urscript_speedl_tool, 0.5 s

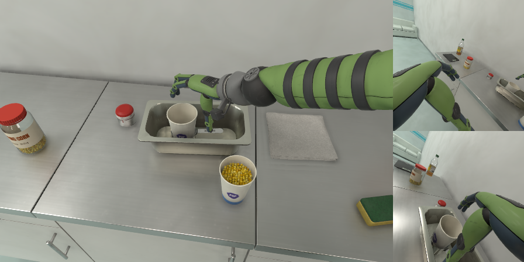R -16 498 524, -25 93 25, -67 -36 65, 118, tips 15 -28 141, 23 111 144, 6 110 144. L -264 382 -38, 36 68 64, 85 5 -53, 118, tips 15 27 141, 23 -110 144, 6 -110 144. Camera 675, -1 74 67, 100 1 0

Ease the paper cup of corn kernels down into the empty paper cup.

speedl(in_tool([0.033, -0.216, -0.096, 0.00, -0.07, 0.22]), a=5) # right
rq_move(0) # right
set_thumb([0.000, 0.000, 0.000]) # right
set_index([0.000, 0.000, 0.000]) # right
set_middle([0.000, 0.000, 0.000]) # right
speedl(in_tool([0.000, 0.000, 0.000, 0.00, 0.00, 0.00]), a=5) # left
rq_move(0) # left
set_thumb([0.000, 0.000, 0.000]) # left
set_index([0.000, 0.000, 0.000]) # left
set_middle([0.000, 0.000, 0.000]) # left
